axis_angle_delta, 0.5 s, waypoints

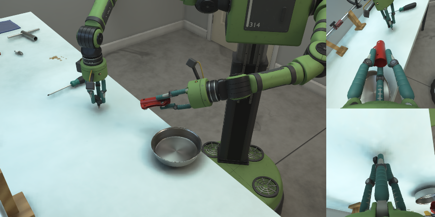R 378 -566 43, 0 0 -100, -66 75 0, 25. L 472 -327 122, -8 -94 -34, -100 8 0, 27. Camera 1285 -219 712, -79 -10 -60, -13 99 0

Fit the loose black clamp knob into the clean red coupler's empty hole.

right position: 0.1 0.1 1.6; rotation: 0.03 0.04 1.00 0.5; gripper: 0.1
left position: 0.0 0.0 0.1; rotation: -0.97 -0.24 0.04 0.1; gripper: 0.0
